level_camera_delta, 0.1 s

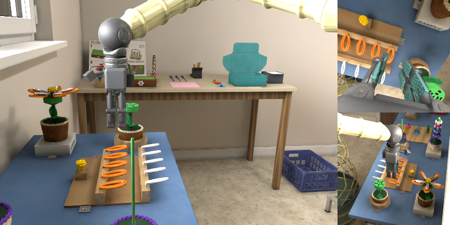R -142 254 824, 0 100 -1, -13 1 99, 38. Camera 377, 1 27 96, 100 -2 0

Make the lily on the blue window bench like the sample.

R501506497
